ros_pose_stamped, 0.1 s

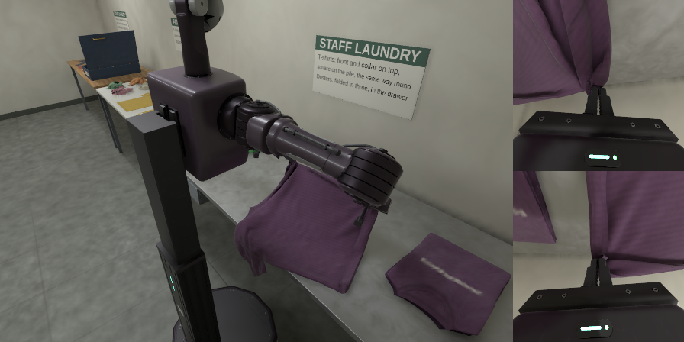R 491 -372 1006, 68 18 -71, -25 97 0, 3. L 514 78 1006, 61 -37 -71, 52 86 0, 4. Base. Camera -341 -747 1693, 52 66 -54, 77 -64 -4
right_pose: {position: {x: 0.4915, y: -0.3716, z: 1.0060}, orientation: {x: -0.117, y: 0.917, z: 0.050, w: 0.378}}
right_gripper: {position: 0.0035}
left_pose: {position: {x: 0.5141, y: 0.0780, z: 1.0061}, orientation: {x: 0.247, y: 0.890, z: -0.104, w: 0.369}}
left_gripper: {position: 0.0038}
base: {forward: 0.0000, left: 0.0000, turn_left: 0.000}

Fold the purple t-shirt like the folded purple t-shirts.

right_pose: {position: {x: 0.4911, y: -0.3723, z: 1.0062}, orientation: {x: -0.116, y: 0.917, z: 0.049, w: 0.378}}
right_gripper: {position: 0.0000}
left_pose: {position: {x: 0.5138, y: 0.0781, z: 1.0064}, orientation: {x: 0.245, y: 0.890, z: -0.103, w: 0.369}}
left_gripper: {position: 0.0000}
base: {forward: 0.0323, left: 0.0002, turn_left: -0.001}
